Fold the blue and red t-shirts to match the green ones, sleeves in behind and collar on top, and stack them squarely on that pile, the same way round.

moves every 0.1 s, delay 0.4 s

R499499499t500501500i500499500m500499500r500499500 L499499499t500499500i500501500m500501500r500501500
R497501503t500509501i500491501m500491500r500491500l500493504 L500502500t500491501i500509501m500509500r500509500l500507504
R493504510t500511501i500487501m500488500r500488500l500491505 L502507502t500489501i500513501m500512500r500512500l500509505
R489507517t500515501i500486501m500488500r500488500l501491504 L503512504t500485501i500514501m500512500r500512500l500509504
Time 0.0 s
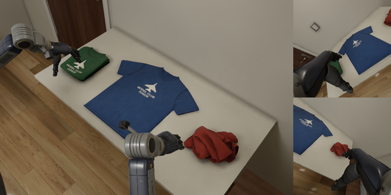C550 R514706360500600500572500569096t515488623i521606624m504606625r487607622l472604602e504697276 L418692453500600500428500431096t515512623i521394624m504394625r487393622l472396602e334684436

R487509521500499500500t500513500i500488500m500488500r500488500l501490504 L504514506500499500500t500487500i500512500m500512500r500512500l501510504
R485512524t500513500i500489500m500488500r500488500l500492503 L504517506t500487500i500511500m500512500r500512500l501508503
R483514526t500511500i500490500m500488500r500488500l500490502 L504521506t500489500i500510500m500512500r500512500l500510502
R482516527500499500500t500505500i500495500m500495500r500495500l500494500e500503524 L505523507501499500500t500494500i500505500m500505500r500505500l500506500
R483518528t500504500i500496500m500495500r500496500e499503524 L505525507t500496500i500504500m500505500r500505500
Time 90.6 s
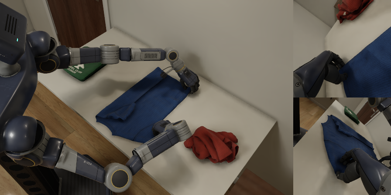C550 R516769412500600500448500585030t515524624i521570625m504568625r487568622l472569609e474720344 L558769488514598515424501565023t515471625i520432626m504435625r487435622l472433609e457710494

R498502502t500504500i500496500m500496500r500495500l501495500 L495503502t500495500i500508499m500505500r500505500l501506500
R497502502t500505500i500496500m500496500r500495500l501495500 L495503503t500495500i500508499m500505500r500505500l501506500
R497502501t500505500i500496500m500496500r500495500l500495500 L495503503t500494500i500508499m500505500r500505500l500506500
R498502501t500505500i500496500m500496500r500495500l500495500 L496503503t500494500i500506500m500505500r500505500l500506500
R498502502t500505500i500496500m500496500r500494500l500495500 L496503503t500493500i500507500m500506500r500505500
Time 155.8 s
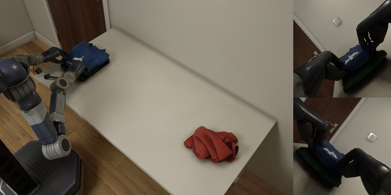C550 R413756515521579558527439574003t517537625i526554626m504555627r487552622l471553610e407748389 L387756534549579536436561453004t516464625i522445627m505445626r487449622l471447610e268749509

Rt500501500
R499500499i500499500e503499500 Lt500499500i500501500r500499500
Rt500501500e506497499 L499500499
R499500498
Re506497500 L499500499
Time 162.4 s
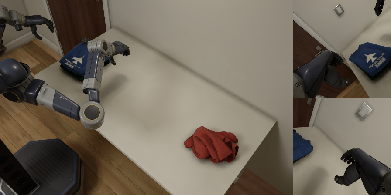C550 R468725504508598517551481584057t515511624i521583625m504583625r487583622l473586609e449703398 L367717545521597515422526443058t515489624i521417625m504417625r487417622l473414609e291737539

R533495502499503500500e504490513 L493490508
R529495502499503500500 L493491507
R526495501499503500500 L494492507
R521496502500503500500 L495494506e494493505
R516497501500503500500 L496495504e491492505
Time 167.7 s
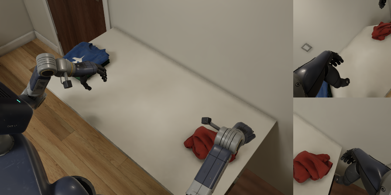C550 R585720380510599510570486570057t515511624i521583625m504583625r487583622l473586609e524694290 L448707443522597513416526452058t515489624i521417625m504417625r487417622l473414609e373728442

B537476500
B541473500
B539474500
B531479500
B518488500
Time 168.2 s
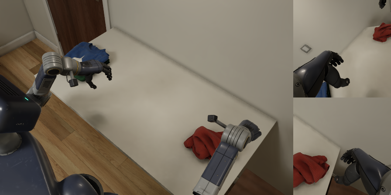C550 R593719382511599510570485570057t515511624i521583625m504583625r487583622l473586609e532694292 L456707446523596513416526452058t515489624i521417625m504417625r487417622l473414609e380728444

hold
hold
hold
hold
hold
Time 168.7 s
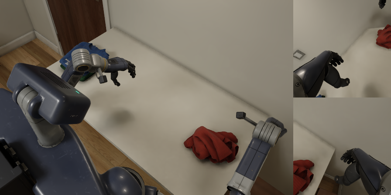C550 R615721386509599510570486570057t515511624i521583625m504583625r487583622l473586609e553694296 L478708449522597513416525452058t515489624i521417625m504417625r487417622l473414609e402728448

hold
hold
hold
hold
hold
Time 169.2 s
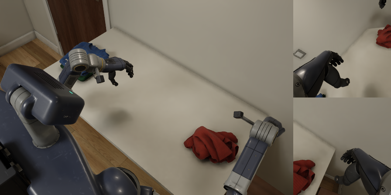C550 R613720386510599510570486570057t515511624i521583625m504583625r487583622l473586609e553694296 L476708450522597513416526452058t515489624i521417625m504417625r487417622l473414609e401728448

R496501497501498499500t500502500i500499500r500496500l500496500
R492502494503495499500t500508499i500496500m500499500
R489501491505494499500t500503500m500497500r500497500
R487502490505493498500t500506500i500497500m500498500
R486505490505491497500t501512499i500494500m500496500
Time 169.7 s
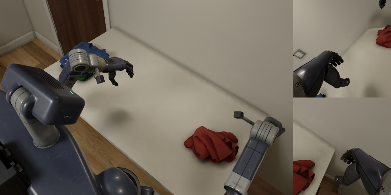C550 R613720386510599510570486570057t515511624i521583625m504583625r487583622l473586609e553694296 L476707449523597513416526452058t515489624i521417625m504417625r487417622l473414609e402728448

R486506490506490498500t500499500i500500501m500499500
R485507489507489498500i500501500
R485509489508489497500
R486510490508489497500e484524487
R486511491507488497500e485522490
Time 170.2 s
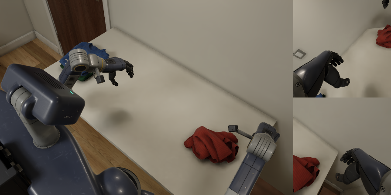C550 R607722381512597521559476578041t515522624i521577625m504579625r487580622l473582609e549702288 L476707449523597513416526452058t515489624i521417625m504417625r487417622l473414609e402728448

R487513493507488497500e485524495
R488514494508488497500e485524499
R489514495508488497500
R491514495507488497500
R492515497507488497500
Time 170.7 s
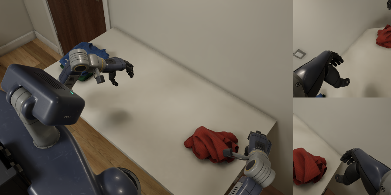C550 R599728377511592537539462584050t515515624i521579625m504579625r487580622l473582609e540716279 L476708449522597513416526452058t515489624i521417625m504417625r487417622l473414609e402728448

R492516498508488497500
R493517499508488496500
R494516500507489496500
R496517502507489498500
R497518503508488499500
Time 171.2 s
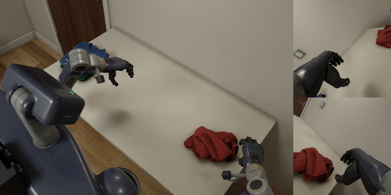C550 R594736375506585552517447583050t515515624i521579625m504579625r487580622l473582609e532728281 L476707449522597513416526452058t515489624i521417625m504417625r487417622l473414609e402728448

R497519503508489500500
R498519503507490501500
R499518504506492500500
R500517504506493500500
R500515503505493501500
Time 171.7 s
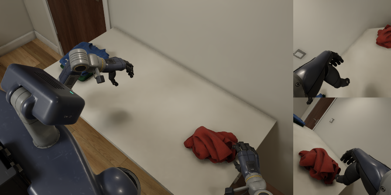C550 R592745377497576565497435576050t515515624i521579625m504579625r487580622l473582609e530734288 L476707449522597513416526452058t515489624i521417625m504417625r487417622l473414609e402728448

R500511503504495500500
R499506502502497500500
R499501500500499500500
hold
R499499500
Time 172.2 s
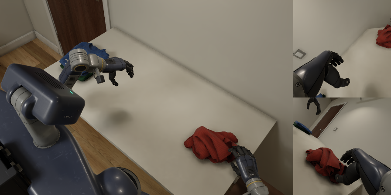C550 R591755379485567572487426566050t515515624i521579625m504579625r487580622l473582609e535734297 L476707449522597513416526452058t515489624i521417625m504417625r487417622l473414609e402728448

hold
R500499502503499501500
R502498504506499501500
R503498505509498502500
R503498506510498502500
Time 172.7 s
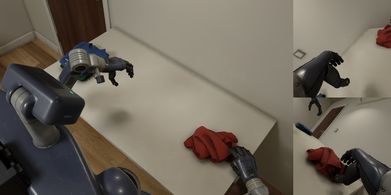C550 R591756380484567573486426565050t515515624i521579625m504579625r487580622l473582609e536733299 L476707449523597513416526452058t515489624i521417625m504417625r487417622l473414609e402728448

R500498507507499502500
R497498507503499501500
R495498506
R495498507
R493498508
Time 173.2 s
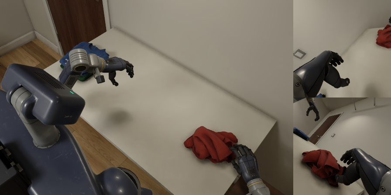C550 R593755383480556581487417554050t515515624i521579625m504579625r487580622l473582609e540730307 L476708449522597513416526452058t515489624i521417625m504417625r487417622l473414609e402728448

R492498508e497504496
R493499506
R494499504
R496499503
hold
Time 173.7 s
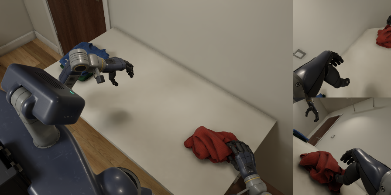C550 R590754387479555581487416553050t515515624i521579625m504579625r487580622l473582609e539731308 L476707449522597513416526452058t515489624i521417625m504417625r487417622l473414609e402728448

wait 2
Rt500505500i500495500m500496500r500495500l500495500
hold
R498500499t500505500i500495500m500496500r500494500l500495500
Rt500504500i500496500m500496500r500494500l500495500
Rt500503500i500496500m500496500r500494500l500495500
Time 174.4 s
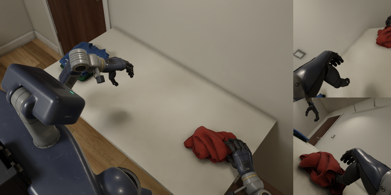C550 R589755389479555581487416553050t515515624i521579625m504579625r487580622l473582609e538733307 L476707449522597513416526452058t515489624i521417625m504417625r487417622l473414609e402728448

Rt500503500i500496500m500496500r500494500l500495500
R499499500t500503500i500496500m500496500r500494500l500495500
Rt500504500i500496500m500496500r500494500l500495500
Rt500504500i500496500m500496500r500494500l500495500
Rt500504500i500496500m500496500r500494500l500495500
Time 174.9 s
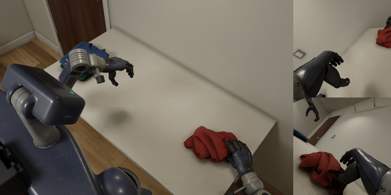C550 R589755389479555581487416553037t515521624i521572625m504573625r487571622l473573609e537733307 L476707449522597513416526452058t515489624i521417625m504417625r487417622l473414609e402728448

Rt500504500i500496500m500496500r500494500l500495500
Rt500504500i500496500m500496500r500494500l500495500
Rt500504500i500496500m500496500r500494500l500495500
Rt500504500i500496500m500496500r500494499l500495500
Rt500505500i500496500m500496500r500494499l500495500
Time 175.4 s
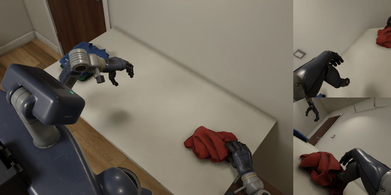C550 R589755389479555581487416553026t515526624i521566625m504567625r487562622l472566609e538733307 L476708449522597513416526452058t515489624i521417625m504417625r487417622l473414609e402728448

Rt500505500i500496500m500496500r500494500l500495500
Rt500505500i500495500m500496500r500495500l500495500
Rt500505500i500495500m500496500r500496500l500494500
Rt500505500i500495500m500496500l501494500
Rt500505500i500495500m500496500
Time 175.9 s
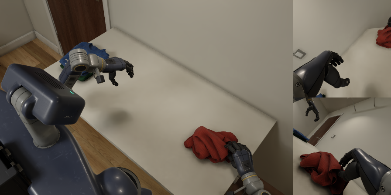C550 R589755389479555581487416553014t515532624i521560625m504561625r487553621l472558609e538733307 L476707449522597513416526452058t515489624i521417625m504417625r487417622l473414609e402728448

Rt500506500i500494500m500495500
Rt500507500i500493499m500495500
Rt500509499i500493498m500495500
Rt500504498m500494499
Rt500511497m500497499
